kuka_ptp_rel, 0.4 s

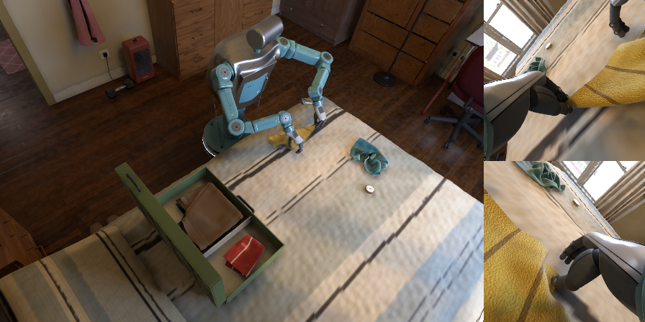R joints 66 18 -64 97 16 -82 58, 609 -41 18, 5 0 -100, 99 10 5, 40, tips 15 19 124, 21 74 125, 4 74 125. L joints 89 50 -87 115 39 -66 66, 581 189 50, 0 1 -100, -99 14 0, 0, tips 15 -43 125, 21 -53 126, 5 -43 123. Torso joints 116. Base. Camera 1229 -1147 1409, -42 45 -79, 66 75 7

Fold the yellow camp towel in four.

R: GRIP(38.4)
R: SET_thumb({thumb_x 0.8, thumb_y -0.2, thumb_z 1.1})
L: PTP_REL {A1 0.34, A2 1.16, A3 0.40, A4 -0.14, A5 1.08, A6 0.67, A7 -1.33}
